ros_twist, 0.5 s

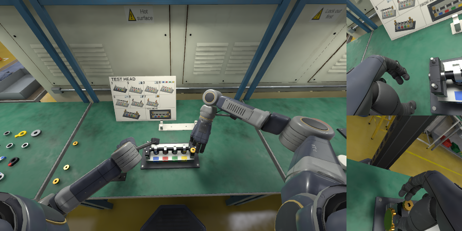R 404 -141 149, 0 0 -100, -91 42 0, 36, tips 15 22 125, 24 72 126, 6 72 125, -10 40 66, -22 39 60. L 381 175 133, 0 0 -100, -88 -47 0, 40, tips 15 -19 124, 24 -74 125, 7 -74 125, -10 -40 66, -22 -39 59. Base. Camera 112 -2 710, 66 -1 -75, -2 -100 0

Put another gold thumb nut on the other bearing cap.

right_twist: {linear: {x: -0.016, y: 0.065, z: -0.024}, angular: {x: 0.00, y: -0.01, z: 0.79}}
right_gripper: {position: 0.036}
right_thumb: {thumb_x: 0.000, thumb_y: 0.000, thumb_z: 0.000}
right_index: {index_x: 0.000, index_y: 0.000, index_z: 0.000}
right_middle: {middle_x: 0.000, middle_y: 0.000, middle_z: 0.000}
right_ring: {ring_x: 0.000, ring_y: 0.000, ring_z: 0.000}
right_little: {little_x: 0.000, little_y: 0.000, little_z: 0.000}
left_twist: {linear: {x: -0.009, y: 0.225, z: -0.036}, angular: {x: -0.01, y: 0.00, z: 0.52}}
left_gripper: {position: 0.040}
left_thumb: {thumb_x: 0.000, thumb_y: 0.000, thumb_z: 0.000}
left_index: {index_x: 0.000, index_y: 0.000, index_z: 0.000}
left_middle: {middle_x: 0.000, middle_y: 0.000, middle_z: 0.000}
left_ring: {ring_x: 0.000, ring_y: 0.000, ring_z: 0.000}
left_little: {little_x: 0.000, little_y: 0.000, little_z: 0.000}
cmd_vel: {linear: {x: 0.000, y: 0.000}, angular: {z: 0.000}}
